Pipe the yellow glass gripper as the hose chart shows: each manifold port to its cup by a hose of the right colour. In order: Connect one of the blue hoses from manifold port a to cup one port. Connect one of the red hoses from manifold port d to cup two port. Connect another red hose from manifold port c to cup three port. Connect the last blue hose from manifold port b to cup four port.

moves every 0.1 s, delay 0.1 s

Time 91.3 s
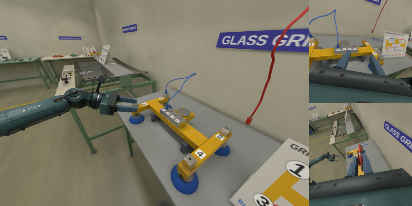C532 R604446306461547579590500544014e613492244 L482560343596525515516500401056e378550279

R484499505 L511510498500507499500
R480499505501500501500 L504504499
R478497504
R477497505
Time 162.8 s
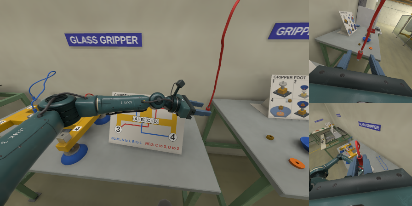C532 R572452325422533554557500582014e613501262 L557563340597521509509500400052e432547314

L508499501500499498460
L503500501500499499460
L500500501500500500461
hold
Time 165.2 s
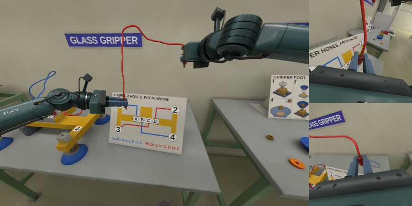C532 R527523367485533593599500516014e602510282 L464555345590524535536500407015e370547264

R471545526500515501500 L437496503500496501500
R474542523500514501500 L443495503500495501500
R480534519500512500500e458511525 L454496503499496501500
R485525514500509500500e467507516 L466497502499497501500
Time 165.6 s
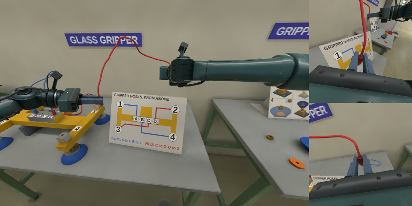C532 R516540376504532595600500496014e584515295 L440554346588526541542500409015e367544253

R492513507e482504508 L482499501
L493500500
hold
R501500500500500500500
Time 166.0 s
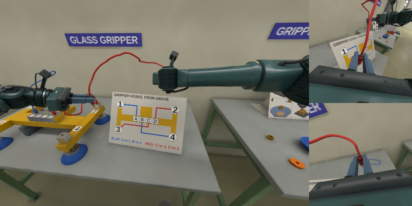C532 R514543378507532594600500492014e579516297 L435554346587526542543500410015e367544251

hold
L501500500
hold
R500501500
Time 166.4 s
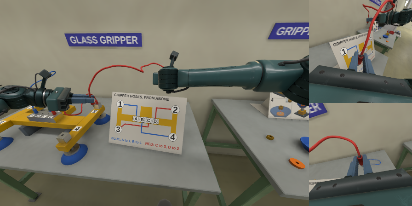C532 R514544378507532594600500492014e579516297 L435554346587526542543500410015e367544251

hold
hold
hold
hold
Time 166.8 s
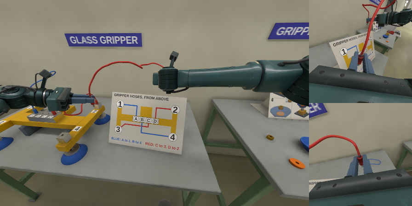C532 R514544378507532594600500492014e579516297 L435554346587526542543500410015e367544251

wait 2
B499502500
B499504500
B498507500
B498509500
B497512500
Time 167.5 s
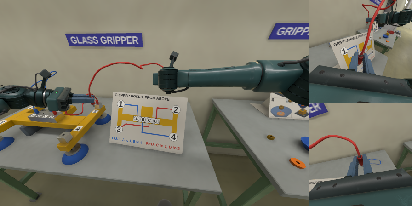C532 R514544378507532594600500492014e578516297 L435554346587526542543500410015e366544251

B497514500
B496515500
B496517500
B495519500
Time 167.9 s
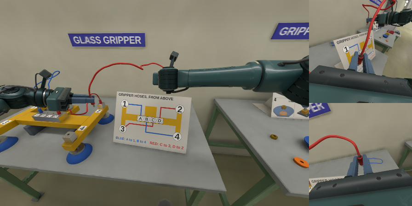C532 R514544378507532594600500492014e578516297 L435554346587526542543500410015e366544251

B495522500
L499500500 B494524500
B494525500
B493527500
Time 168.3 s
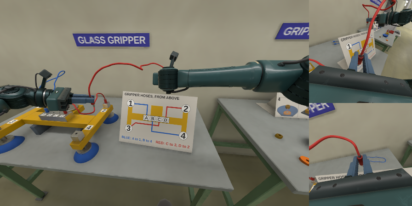C532 R514544378507532594600500492014e578516297 L435554346587526542543500410015e365544251

B493528500
B492530500
B492532500
B492534500
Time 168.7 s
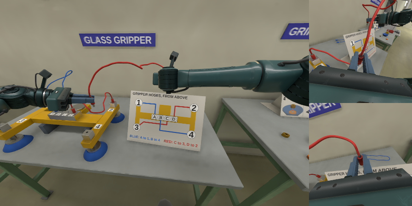C532 R514544378507532594600500492014e577516297 L435554346587526542543500410015e365544251

B492535500
B491536500
B491537500
R500499500 B490538500
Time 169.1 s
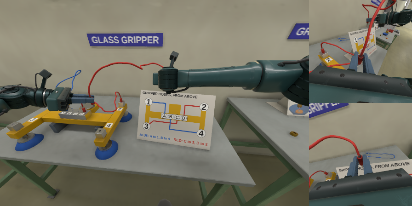C532 R514544378507532594600500492014e577516297 L435554346587526542543500410015e365544251

B490539500
B490540499
B490540499
B490541500
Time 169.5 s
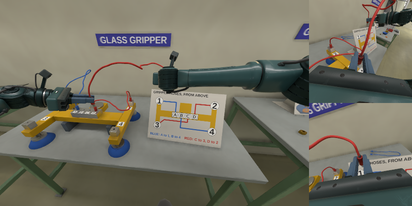C532 R514544378507532594600500492014e577516297 L435554346587526542543500410015e365544251

B490542500
B490542500
B489542500
B489542500
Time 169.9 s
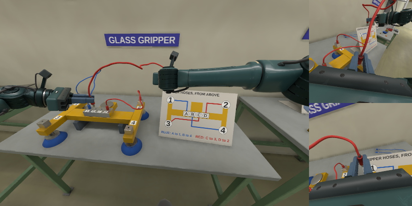C532 R514544378507532594600500492014e577516297 L435554346587526542543500410015e365544251

B489543500
B490543500
B490542500
B490542500
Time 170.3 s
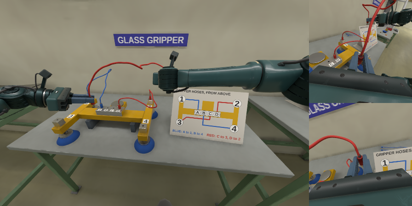C532 R514544378507532594600500492014e577516297 L435554346587526542543500410014e365544251

B489542500
B489541500
B490540500
B490539500
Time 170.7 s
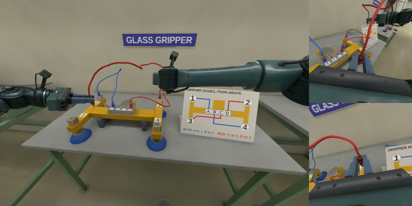C532 R514544378507532594600500492014e577516297 L435554346587526542543500410014e365544251

B491539500
B491538500
B491537500
B491535500
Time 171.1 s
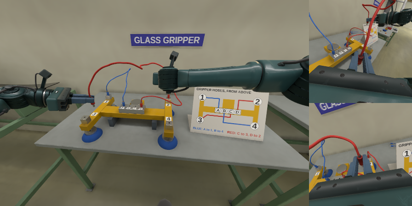C532 R514544378507532594600500492014e577516297 L435554346587526542543500410014e365544251

B491534500
B492533500
B492532500
B493530500
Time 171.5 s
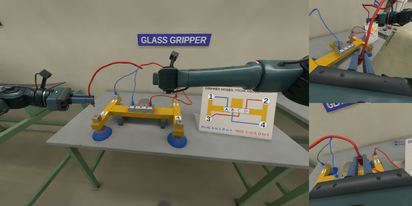C532 R514544378507532594600500492014e577516297 L435554346587526542543500410014e365544251

B493528500
B493526500
B494525500
B494523499
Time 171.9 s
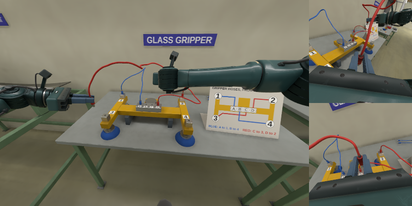C532 R514544378507532594600500492014e578516297 L435554346587526542543500410014e365544251

B495521499
B495519500
B496517501
B496515500
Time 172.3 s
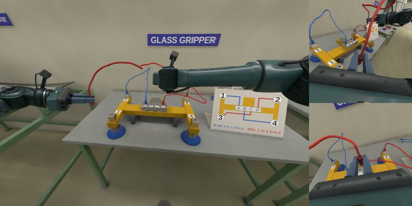C532 R514544378507532594600500492014e578516297 L435554346587526542543500410014e366544251

B497512500
B498510500
B498508500
B498506500
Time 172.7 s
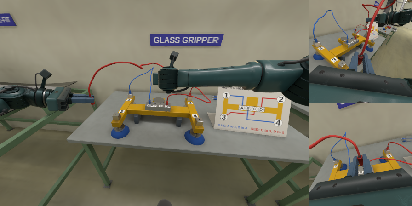C532 R514544378507532594600500492014e579516297 L435554346587526542543500410014e366544251

B499504500
hold
hold
hold
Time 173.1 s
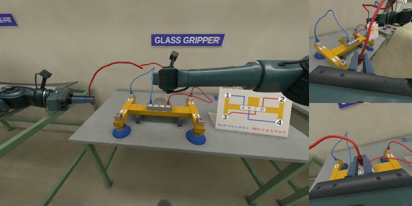C532 R514544378507532594600500492014e579516297 L435554346587526542543500410014e367544251

hold
hold
hold
R501507505496505501500 L504505510
R503516511491511501500 L508511520
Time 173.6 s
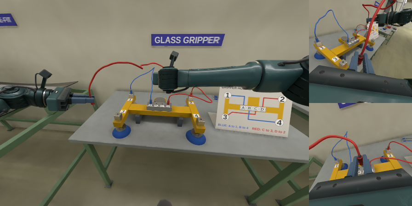C532 R514544379508533594600500492014e578516298 L435554347587526542543500410014e367544253

R503528519488515502500 L511518531
R504535524487516502500 L512520535
R504539528491512502500 L514522537
R503540530497507501500 L514524537
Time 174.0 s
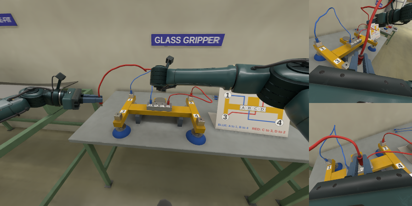C532 R516555387525548584596500471014e565523303 L440561359587526541543500410014e371549266

R501540531505498499500 L513525534
R499538531510491497500 L512526530
R499535526514487497500 L509526524
R498532519515486498500 L507526518
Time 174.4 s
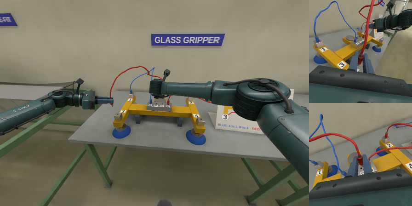C532 R516572399523541588597499475014e562535305 L446572373587526541543500410014e378555278

R498529510513487498500 L503525510
R498525503509490499500e508514500 L501521504
R498515500e503508500 L500512500
R499505499501498500500e502504500 L500504499
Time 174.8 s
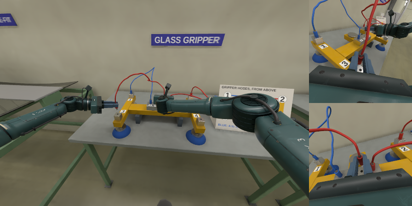C532 R515584403508526596600500491014e565542305 L447582377587526542543500410014e381559281

Re501501500 Le499498500
R500499500 L500499500
hold
hold
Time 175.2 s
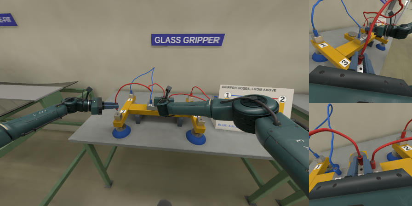C532 R515584403508526596600500492014e565542305 L447581377587526542543500410014e381558281

hold
hold
hold
hold
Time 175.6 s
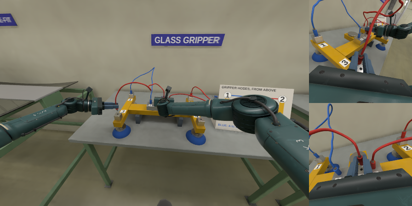C532 R515584403508526596600500492014e565542305 L447582376587526542543500410014e381558281

hold
hold
hold
R499500500 L500501498
R498501500 L500502496
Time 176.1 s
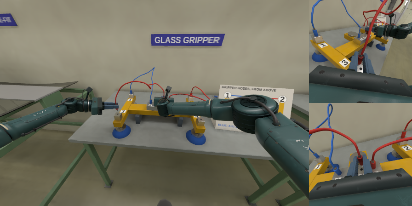C532 R515584403508526596600500492014e565542305 L447582376587526542543500410014e380558281

R497503500 L501502495
R497504500 L501503495
R497504499 L500504496
R497505499 L500504496
